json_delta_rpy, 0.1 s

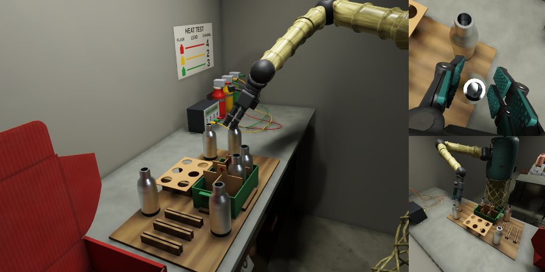R 708 -408 162, 49 -13 -86, -28 -96 -1, 46. Camera 736 672 555, 7 -92 -39, -100 -5 -6

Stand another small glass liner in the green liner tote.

{"arm": {"position": {"x": 0.2, "y": -0.6, "z": 0.2}, "grip": 0.19}}
